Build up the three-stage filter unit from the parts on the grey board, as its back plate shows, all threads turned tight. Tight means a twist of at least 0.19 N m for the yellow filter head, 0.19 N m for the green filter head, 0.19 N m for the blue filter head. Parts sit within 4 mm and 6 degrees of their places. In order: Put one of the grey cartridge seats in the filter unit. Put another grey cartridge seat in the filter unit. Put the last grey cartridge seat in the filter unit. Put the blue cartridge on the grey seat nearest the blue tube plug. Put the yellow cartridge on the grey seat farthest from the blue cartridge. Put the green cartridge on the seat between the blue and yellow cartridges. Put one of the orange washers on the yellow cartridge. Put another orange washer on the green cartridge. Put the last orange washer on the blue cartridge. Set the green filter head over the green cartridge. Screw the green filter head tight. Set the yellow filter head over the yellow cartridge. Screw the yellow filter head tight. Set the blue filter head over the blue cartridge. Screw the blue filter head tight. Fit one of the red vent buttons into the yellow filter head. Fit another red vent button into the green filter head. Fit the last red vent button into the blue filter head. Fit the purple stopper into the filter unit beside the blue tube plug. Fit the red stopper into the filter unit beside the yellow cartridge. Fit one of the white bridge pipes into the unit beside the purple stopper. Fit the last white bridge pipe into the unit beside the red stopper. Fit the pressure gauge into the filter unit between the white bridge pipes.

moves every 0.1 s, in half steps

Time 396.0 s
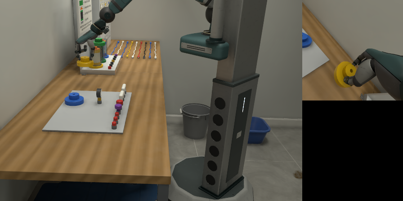C521 R419589629500600500401500487023t515520624i515572625m507544563e517482646

R503460621500520500500
R503460621502520499500
R503462621502520499500
R503466621500522500500
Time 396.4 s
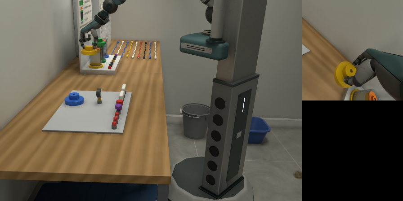C521 R420580655500600500400500503023t515520624i514572625m507545563e521476656

R503470621500522500500
R502480620502520499500
R502490613502518499500
R504498594500514500500
